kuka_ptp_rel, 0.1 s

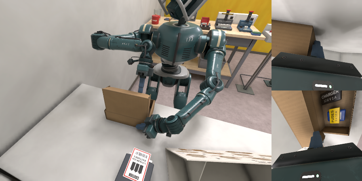R joints 101 44 -87 125 67 -89 -7, 465 -141 204, 58 -1 -82, -82 3 -58, 0. L joints 71 -2 -76 35 117 -67 -80, 560 -123 35, -16 -76 -63, 98 -21 0, 0. Torso joints 381. Base. Camera 935 -34 628, -72 -20 -66, -27 96 0

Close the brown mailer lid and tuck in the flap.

R: PTP_REL {A1 1.33, A2 -0.34, A3 1.55, A4 -1.12, A5 3.71, A6 -1.30, A7 -1.18}
L: GRIP(0.1)
